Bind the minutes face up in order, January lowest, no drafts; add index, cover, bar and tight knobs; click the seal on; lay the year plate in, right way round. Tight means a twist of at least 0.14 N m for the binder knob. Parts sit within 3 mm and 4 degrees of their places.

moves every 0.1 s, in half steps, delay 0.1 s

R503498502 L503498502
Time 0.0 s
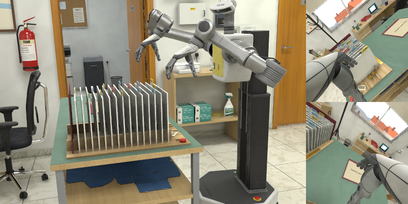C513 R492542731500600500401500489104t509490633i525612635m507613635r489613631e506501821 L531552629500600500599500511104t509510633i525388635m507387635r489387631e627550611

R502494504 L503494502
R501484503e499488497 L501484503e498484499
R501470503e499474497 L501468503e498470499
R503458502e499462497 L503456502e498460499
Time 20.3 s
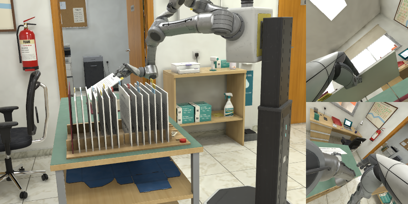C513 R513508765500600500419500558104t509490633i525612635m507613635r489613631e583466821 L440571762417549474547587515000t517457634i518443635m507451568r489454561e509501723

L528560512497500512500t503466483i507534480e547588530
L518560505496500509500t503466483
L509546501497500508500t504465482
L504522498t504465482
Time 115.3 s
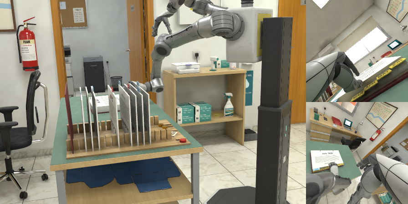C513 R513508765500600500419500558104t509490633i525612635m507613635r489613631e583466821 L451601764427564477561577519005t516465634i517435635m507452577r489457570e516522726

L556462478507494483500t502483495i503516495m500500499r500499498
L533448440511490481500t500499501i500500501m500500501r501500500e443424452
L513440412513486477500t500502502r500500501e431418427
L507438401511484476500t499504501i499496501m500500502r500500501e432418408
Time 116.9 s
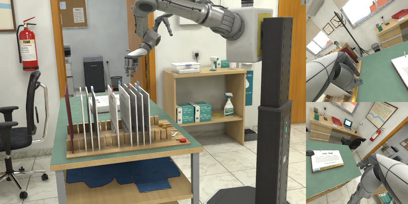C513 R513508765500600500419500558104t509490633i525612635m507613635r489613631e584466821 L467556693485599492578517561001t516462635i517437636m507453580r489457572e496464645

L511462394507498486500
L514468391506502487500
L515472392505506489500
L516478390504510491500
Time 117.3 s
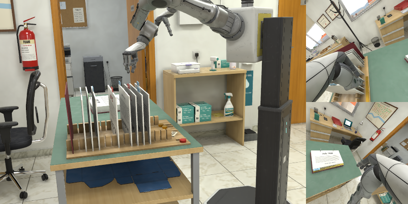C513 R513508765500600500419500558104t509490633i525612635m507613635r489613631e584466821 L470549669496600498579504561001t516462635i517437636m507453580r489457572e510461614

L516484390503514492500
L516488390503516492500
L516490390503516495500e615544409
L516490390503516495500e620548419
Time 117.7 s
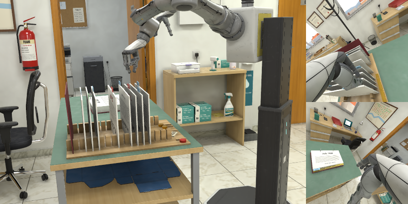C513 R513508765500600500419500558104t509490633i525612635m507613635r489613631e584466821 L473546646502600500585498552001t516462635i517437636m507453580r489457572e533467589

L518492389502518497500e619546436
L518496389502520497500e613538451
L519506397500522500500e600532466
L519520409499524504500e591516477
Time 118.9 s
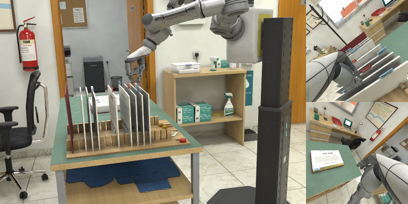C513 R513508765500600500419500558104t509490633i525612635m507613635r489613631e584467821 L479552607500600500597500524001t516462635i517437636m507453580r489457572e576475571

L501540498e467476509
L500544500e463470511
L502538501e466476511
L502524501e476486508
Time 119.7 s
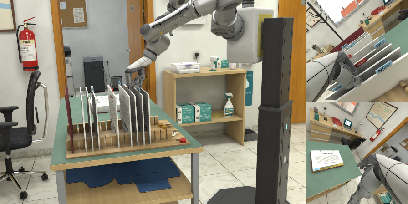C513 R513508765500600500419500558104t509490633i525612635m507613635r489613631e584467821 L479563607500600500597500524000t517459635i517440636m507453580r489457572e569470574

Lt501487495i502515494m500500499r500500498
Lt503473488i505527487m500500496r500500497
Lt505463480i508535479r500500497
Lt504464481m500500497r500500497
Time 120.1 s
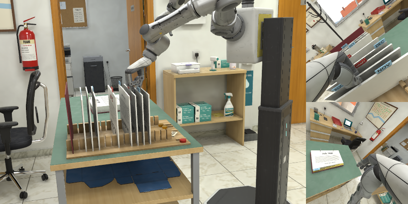C513 R513508765500600500419500558104t509490633i525612635m507613635r489613631e584467821 L478563607500600500597500524000t517457634i518442636m507453578r489457569e569470574

L503490499t505464482i508535480m500500497r500500497
L503462499t504465482m500500497r500500497
L502430504t504465482m500500497r500500497
L499410523t504465482m500500497r500499497e518494498
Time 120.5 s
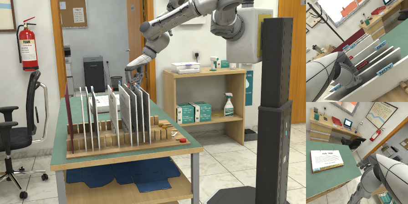C513 R513508765500600500419500558104t509490633i525612635m507613635r489613631e584467821 L478558607500600500597500524000t517457634i518442636m507453574r489457566e571469574

L495410547t504465482m500500497r500499497e498498499
L485438579500502500500t504465482m500500497r500499497e454498507
L477472605t504465482m500500497r500499498e416496518
L472486616t504465482m500499497r500499498e397496527
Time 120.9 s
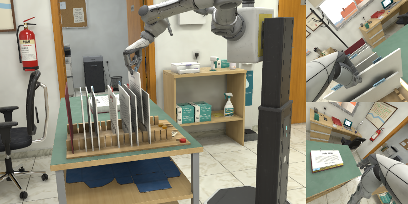C513 R514508765500600500419500558104t509490633i525612635m507613635r489613631e584466821 L476543619500600500597500523000t517457634i518442636m507452570r489456562e570468574

L473488617t504465482r500499499e393496533
L477486615t504465482r500498499e391496542
L480486615t504465482
L480486615t504465482
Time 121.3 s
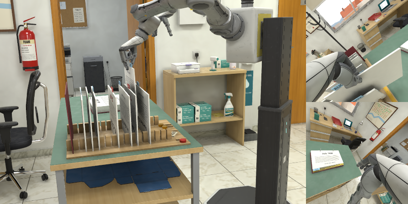C513 R513508765500600500419500558104t509490633i525612635m507613635r489613631e584466821 L469541644500600500597500523000t517457634i518442636m507451568r489454560e548467581

L477486615t504465482
L476488614t504465482
L476488614501500503500t504465482
L474488613500500507500t504465482
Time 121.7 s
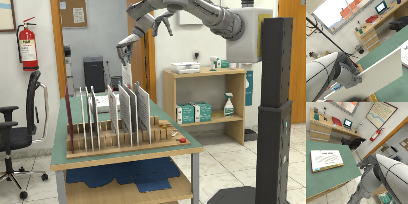C513 R513508765500600500419500558104t509490633i525612635m507613635r489613631e584466821 L463539669500600500597500523000t517457634i518442636m507451568r489453560e526466595

L471490611497500512500t504465482e417496601
L466492610497500519500t504465482
L460496608495498525500t504465482
L457500606491498530500t504465482
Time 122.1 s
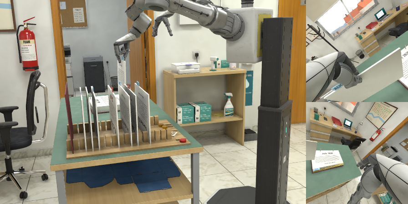C513 R513508765500600500419500558104t509490633i525612635m507613635r489613631e584466821 L455538693490599498597510524000t517457634i518442636m507451568r489453560e508465616

L455500605492498533500t504465482
L456500603492498536500t504465482
L456502603491498535500t504465482e463518637
L455502605491498535500t504465482
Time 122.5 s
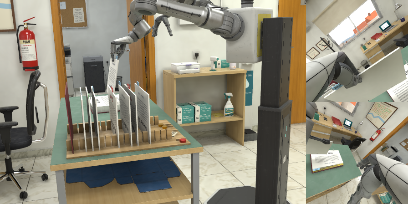C513 R513508765500600500419500558104t509490633i525612635m507613635r489613631e584466821 L444539716468594491591534524000t517456634i518442636m507451568r489453560e496468642

L454500604491498535500t504465482
L456502601494498534500t504465482i508536479
L458502595492498533500t504466482
L462502585491498530500t504466482e512526624
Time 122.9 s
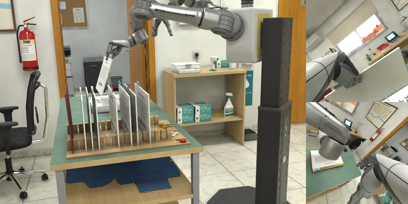C513 R513508765500600500419500558104t509490633i525612635m507613635r489613631e584466821 L432540738447583484580555523000t517456634i518442636m507451568r489453560e491473670

L467502574494500527500t504466482e522514621
L476508556496500524500t504466482e524516603
L486514539495500521500t504466482e523522583
L492518519496500517500t504466483e517526557
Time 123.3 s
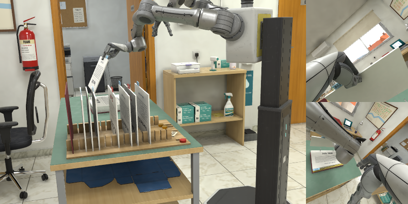C513 R513508765500600500419500558104t509490633i525612635m507613635r489613631e583466821 L425542753434572480569569521000t518456634i518442636m507451568r489453560e495477694

L497518505497500512500t504467483e512524539
L501516498t504467483e508518527
L502510497t504467483e506510519
L504504498t504467483e506506516
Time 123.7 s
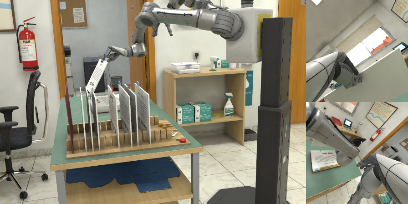C513 R513508765500600500419500558104t509490633i525612635m507613635r489613631e583466821 L423546755429567478564574520000t518456634i518442636m507451568r489453560e498480703

L503500499t504467483e505508518
L503498499t504467483e505504513
Lt504467483e503506509
Lt504467483
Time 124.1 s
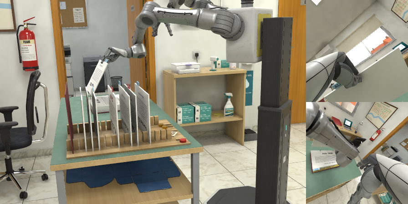C513 R513508765500600500419500558104t509490633i525612635m507613635r489613631e583466821 L423547755429567478564574520000t518456634i518442636m507451568r489453560e499479705

Lt504467483
Lt504467483i508537479
Lt504467483
Lt504467483
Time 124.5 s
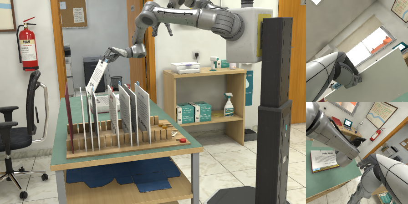C513 R513508765500600500419500558104t509490633i525612635m507613635r489613631e583466821 L423547755429567478564574520000t518456634i517441636m507451568r489453560e499479705

Lt503467483
Lt503467483
L504496498t503467483
Lt503467483
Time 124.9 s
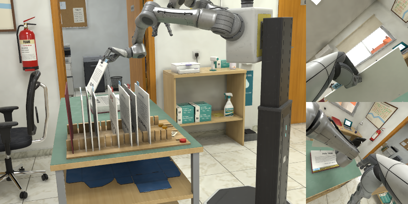C513 R513508765500600500419500558104t509490633i525612635m507613635r489613631e583466821 L423547755429567478564574520000t518456634i517441636m507451568r489453560e499479705

Lt503467483
Lt503467483
Lt503467483
L504508498499500504500t503467483
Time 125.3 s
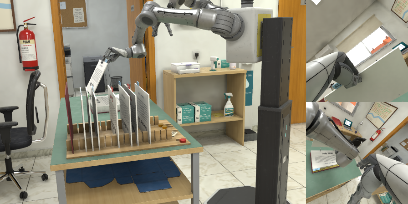C513 R513508765500600500419500558104t509490633i525612635m507613635r489613631e583466821 L423547755429567478564574520000t518456634i517441636m507451568r489453560e499479705

L503530495497500508500t503467483
L514544497496500509500t503467483
L533544505498500511500t503467483
L550540515498500511500t503467483i508538478e522536549
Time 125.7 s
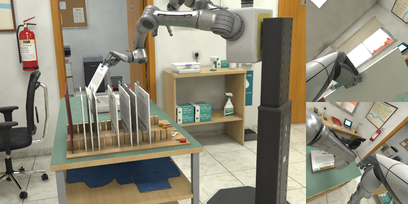C513 R513508765500600500419500558104t509490633i525612635m507613635r489613631e583466821 L424554754426563477561577518000t518456634i517441636m507451568r489453560e499484707

L559538516497500512500t503467483e528536555
L559538516495500514500t503467484
L556542514495498514500t503467483
L550546512495498514500t503467483e536554551
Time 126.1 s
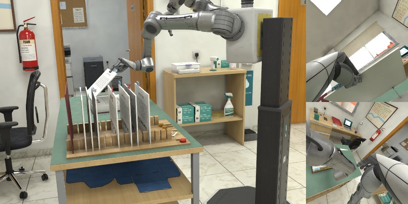C513 R513508765500600500419500558104t509490633i525612635m507613635r489613631e583466821 L436563758421556476553583516000t517456634i518442636m507451568r489453560e504491716

L547552510495500514500t503466482e540560551
L542554509495500514500t503466482
L539556507495500514500t503465482
L531558504497500512500t503465482
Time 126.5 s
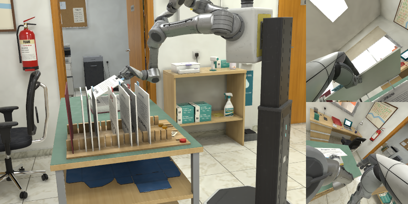C513 R513508765500600500419500558104t509490633i525612635m507613635r489613631e583466821 L444575760415546474544589513000t517457634i518443636m507451568r489453560e511503725

L522558503498500511500t504464482i508536479
L514542500498500506500t504464482
L508520498t504464482
L504502498500500500500t504464482i508535480
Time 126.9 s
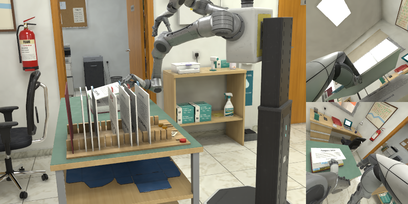C513 R513508765500600500419500558104t509490633i525612635m507613635r489613631e583466821 L447585760412540473538592512000t517458635i518444635m507451568r489453560e517518729

Lt504463482i507534480
L503496499t504463482
Lt504463481
L504500501t501480493i503518492
L507506500t500499500i499500500
L506518499501500496500t500501500i499499500
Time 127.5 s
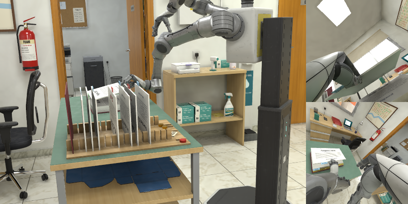C513 R513508765500600500419500558104t509490633i525612635m507613635r489613631e583466821 L447586760412540473538592512000t517459635i519444636m507451568r489453560e518520729

L498530499502500489500
L498530496506500485500t500499499i499499499
L505520496506500485500t500499499
L506508499506502485500t500502499i499495500m500500501
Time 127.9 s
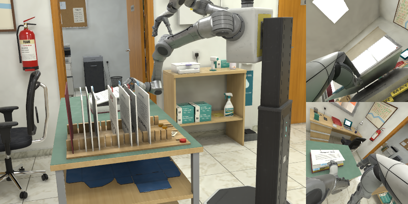C513 R513508765500600500419500558104t509490633i525612635m507613635r489613631e584466821 L447592760415546474544589514000t516463635i518443635m507451568r489453560e518523728

L499506497504502483500t500503499i499493501m500500502r500502505
L495512497504500483500t500502499m500501507
L497522498506500485500t500500499m500501505r500501506
L513522502506500485500i500498500m500501508r500501506
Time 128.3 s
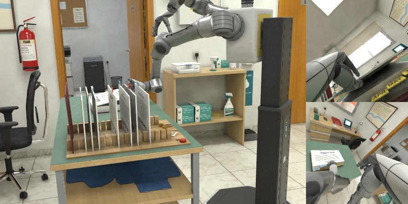C513 R513508765500600500419500558104t509490633i525612635m507613635r489613631e583466821 L447596760421557476554582517007t516467635i517437636m507452571r489455564e515520726

L538512509505500486500t501497499r500501505
L553492507503500488500t501495499i501505499m499500505r500501504
L558474496506498485500t501489498i502512497m500500501r500501500
L539460471506496480500t502482495i503519493m500500497r500500497
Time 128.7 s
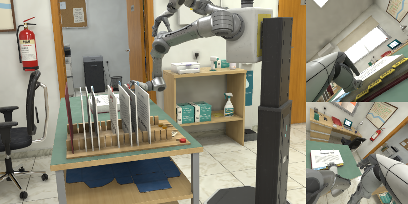C513 R513508765500600500419500558104t509490633i525612635m507613635r489613631e583466821 L454599762427565478562576519004t516465634i517436636m507453578r489456570e514517726

L502452436506494480500t500502501i499497501m500500501r500500501
L474448410509494480500t499504501i499495501r500500502e434420416
L465444402509494477500t499502501i499497501m500500501r500500501e435418400
L465444402509492477500t500501501i500496501m500500501r500500501
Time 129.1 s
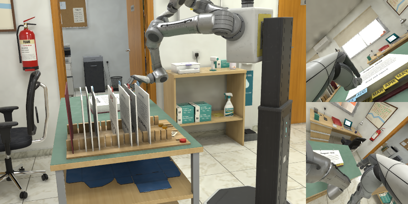C513 R513508765500600500419500558104t509490633i525612635m507613635r489613631e583466821 L456590750438576480572565525000t517460633i518441635m507453579r489456570e503500715

L467444403507492478500i499497501
L469444404507494478500
L469444404507494478500
L469444404509492480500i500499500
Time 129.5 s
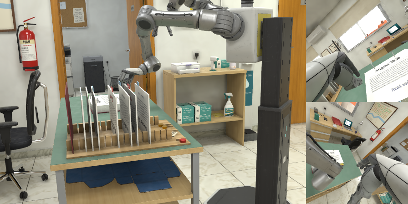C513 R513508765500600500419500558104t509490633i525612635m507613635r489613631e583466821 L449579730452586483580551532000t517461634i517438635m507453580r489456571e493482691

L469444404509492480500
L469446404507494478500
L469446404507494478500
L470446405507494478500
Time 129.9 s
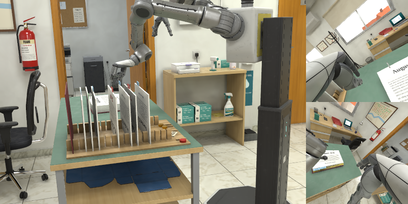C513 R513508765500600500419500558104t509490633i525612635m507613635r489613631e583466821 L443568709467594488585535539000t517461634i517438635m507453580r489456571e492469664

L469446407509494480500
L470448405508496481500
L471452400508496481500
L472458399507498483500
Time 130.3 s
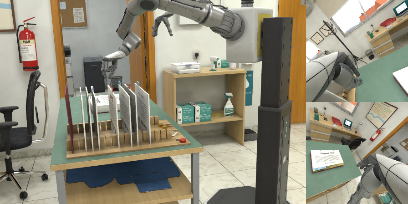C513 R513508765500600500419500558104t509490633i525612635m507613635r489613631e584466821 L436557688482598492588519544000t517461634i517437635m507453580r489456571e498462639

L473464397506500485500
L476468397506502487500
L479472396505504489500
L483478394503504492500
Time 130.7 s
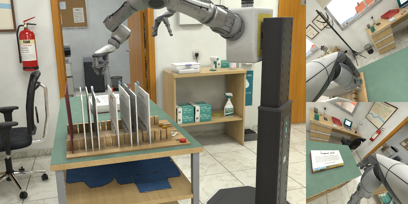C513 R513508765500600500419500558104t509490633i525612635m507613635r489613631e584466821 L430550666494600497589506545000t517461634i517437635m507453580r489456571e508462618

L483482394502506494500
L484486392502508494500
L485488391503508495500
L485490391503508495500
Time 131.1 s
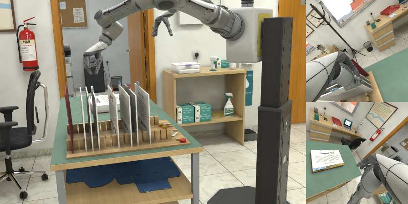C513 R513508765500600500419500558104t509490633i525612635m507613635r489613631e584466821 L426546643501600499591500540000t517461634i517437635m507453580r489456571e516464605

L485490391503508495500
L484490392502508497500
L485492391501510498500
L492504398500512500500
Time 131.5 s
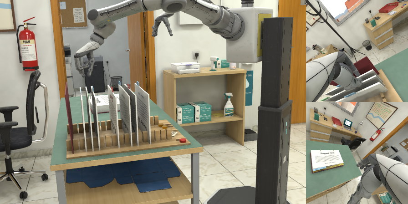C513 R513508765500600500419500558104t509490633i525612635m507613635r489613631e584466821 L422545619505600502594495535000t517461634i517437635m507453580r489456571e523467597

L500520408499512504500
L508528428499512509500
L511528452498510511500
L510520475497506508500
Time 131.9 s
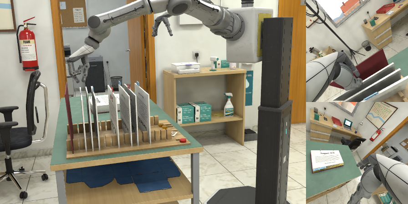C513 R513508765500600500419500558104t509490633i525612635m507613635r489613631e584466821 L421549599503600501596496526000t517461634i517437635m507453580r489456571e526470593

L507508493
hold
hold
hold
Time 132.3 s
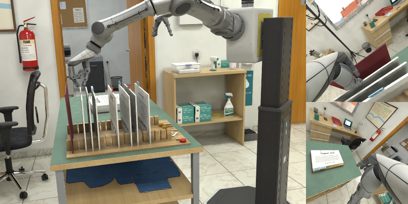C513 R513508765500600500419500558104t509490633i525612635m507613635r489613631e584466821 L421552595500600500597500523000t517461634i517437635m507453580r489456571e527470592

hold
hold
L504496505
L505496506
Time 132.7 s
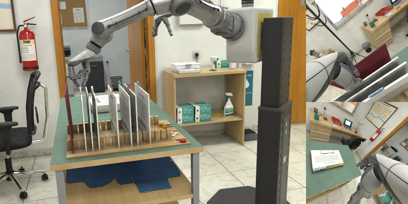C513 R513508765500600500419500558104t509490633i525612635m507613635r489613631e584466821 L421552595500600500597500524000t517461634i517437635m507453580r489456571e527470592

hold
hold
hold
L504518501
L504540501
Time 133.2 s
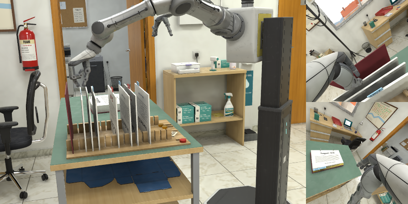C513 R513508765500600500419500558104t509490633i525612635m507613635r489613631e584466821 L422552596500600500597500524000t517461634i517437635m507453580r489456571e527470592

L502544501
L503536499
L503522502
L506510502t500498500i500501500
